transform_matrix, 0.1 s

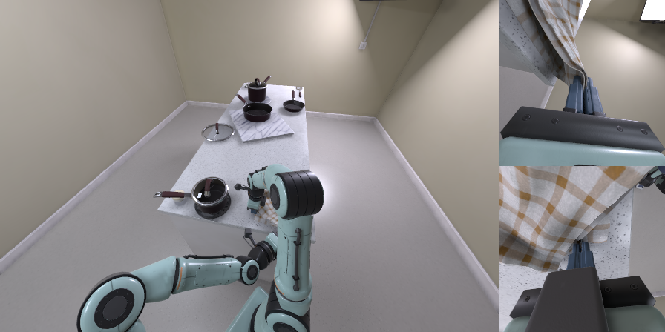R 277 -395 917, 4 0 -100, -44 90 -1, 3. L 89 -372 1012, -10 -96 -26, -12 -24 96, 7. Camera 10 -61 1623, 48 -54 -69, -75 -67 0
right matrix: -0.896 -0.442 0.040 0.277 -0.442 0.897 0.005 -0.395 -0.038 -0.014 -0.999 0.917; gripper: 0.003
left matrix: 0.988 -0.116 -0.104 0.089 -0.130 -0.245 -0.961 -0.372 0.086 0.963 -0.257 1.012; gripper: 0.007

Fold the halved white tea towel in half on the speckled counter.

right matrix: -0.896 -0.443 0.042 0.276 -0.443 0.897 0.006 -0.393 -0.040 -0.014 -0.999 0.927; gripper: 0.000
left matrix: 0.988 -0.116 -0.104 0.089 -0.130 -0.244 -0.961 -0.372 0.086 0.963 -0.256 1.012; gripper: 0.006
